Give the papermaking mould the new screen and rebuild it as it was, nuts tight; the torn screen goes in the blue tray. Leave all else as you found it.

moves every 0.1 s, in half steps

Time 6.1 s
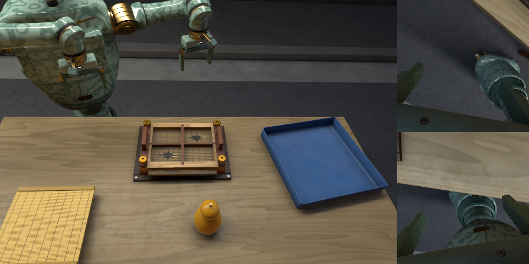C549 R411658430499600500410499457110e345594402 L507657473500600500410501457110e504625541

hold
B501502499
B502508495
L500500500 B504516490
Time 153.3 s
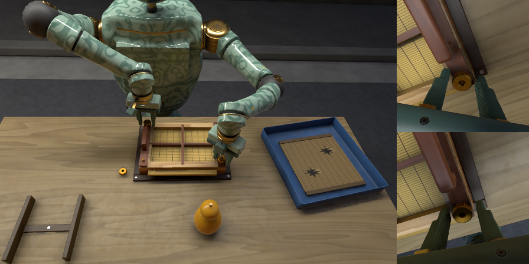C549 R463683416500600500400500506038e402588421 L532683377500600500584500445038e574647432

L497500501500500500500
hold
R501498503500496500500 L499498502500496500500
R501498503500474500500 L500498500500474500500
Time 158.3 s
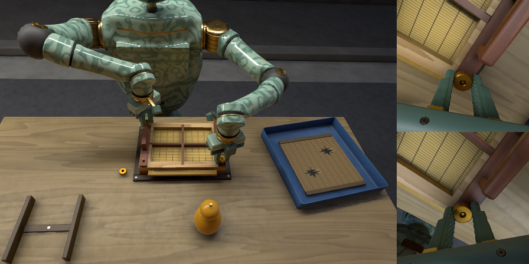C549 R463683416499600500437500423024e396600415 L532683377501600501593499536026e575640432

R500498500501520498500 L499498502499522502500
R502498501501540498500 L501498503499540502500
R502498501501564498500 L501498503499566502500
R502498501501586498500 L501498503499586502500
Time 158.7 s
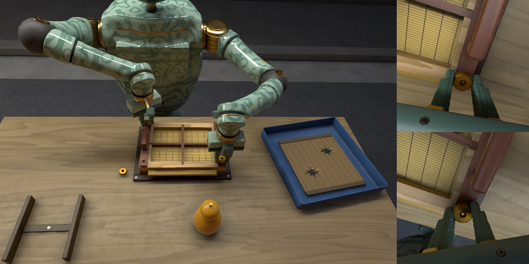C549 R463683416499600500415499447024e397597416 L532683377500600500600500502026e575642432

R502498501501596498500 L500498500497594501500
R500496500501594498500 L500498500497592501500
R500496500499576497500 L500498500500576500500
R502496501499554497500 L502498501500554500500
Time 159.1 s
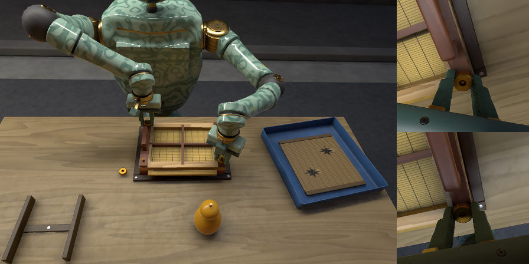C549 R463683416499600500400499496025e401590420 L532683377501600500588500452025e574646432

R502496501501534498500 L501498503500532500500
hold
hold
L501498503499510502514
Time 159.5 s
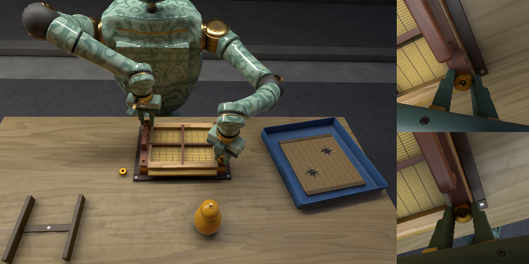C549 R463683416500600500400500506025e402589421 L532683377501600500583500444025e574646432

hold
hold
L499500502
hold
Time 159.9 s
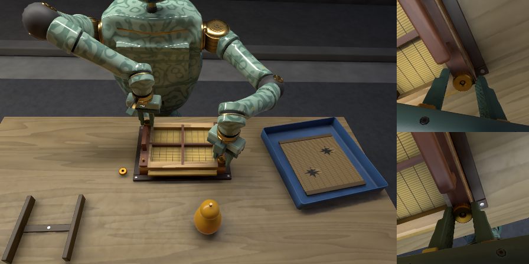C549 R463683416500600500400500507025e402589421 L532683377500600500581500441039e574647432

hold
L500498500500496500500
R499498502498508499500 L500498500500474500500
L499500502500446500500
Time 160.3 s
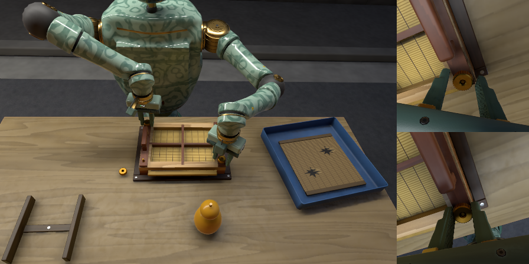C549 R463683416500600500400500508025e402589421 L532683377500600500585500448039e574646432

L501500503501418498500e504484500
L501498503501400498500
L500498500500392500500
L500498500500390500500
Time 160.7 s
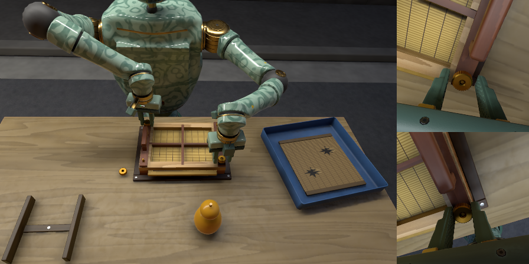C549 R463683416500600500400500509025e402589421 L532683377500600500597500526039e575641433

L499498502500392500500
L499498502500390500500
L499498502502390501500
L499498502502390501500
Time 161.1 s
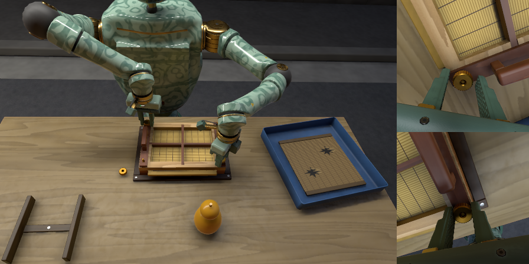C549 R463683416500600500400500509025e402589421 L532683377500600500554500584039e576635433

L499498502500390500500
L499498502500390500500
L499498502502392501500
L499498502502394501500
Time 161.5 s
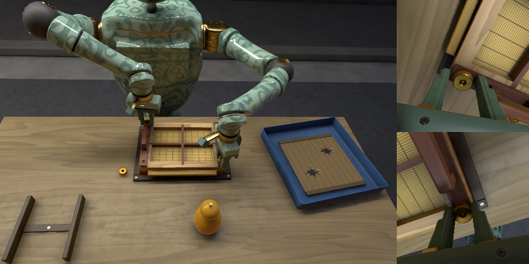C549 R463683416500600500400500509025e402588421 L532683377500600500475500597039e577630433

L499498502500414500500
L499498502500442500500
L500498500500470500500
L500498500500490500500
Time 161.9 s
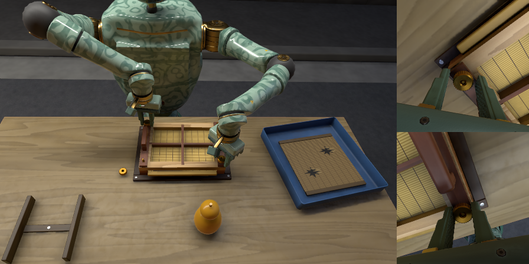C549 R463683416500600500400500510025e402588421 L532683377500600500433500574039e577627433

hold
L499500502500500500474
hold
hold
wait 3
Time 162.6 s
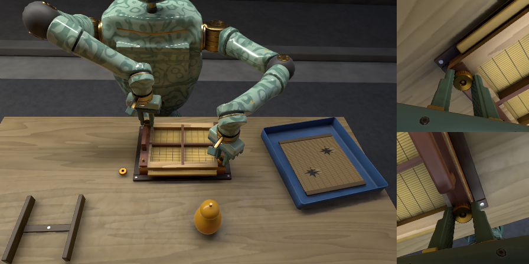C549 R463683416500600499400500510025e402588421 L532683377500600500433500574026e577627433

L500498500500522500500
L499498502500546500500
L501498503498580499500
L501498503498604499500
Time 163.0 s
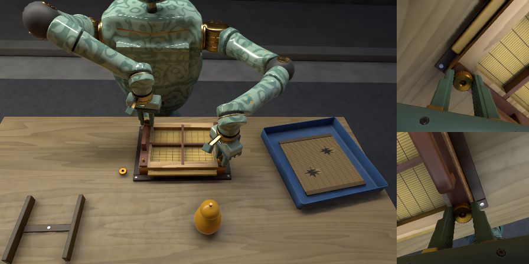C549 R463683416500600499400500510025e402588421 L532683377500600500457500590027e577629433

L500498500500612500500
L499500502500608500500
L499498502500588500500
L499498502500566500500
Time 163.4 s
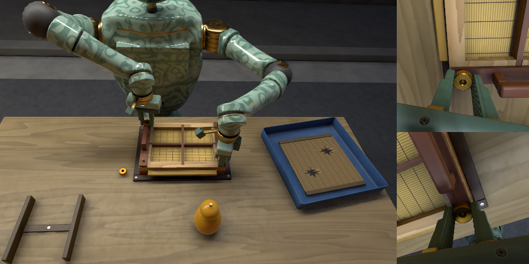C549 R463683416500600499400500510025e402588421 L532683377500600501526499597026e576634433

L499498502499540502500
hold
L499500502498512499500
hold
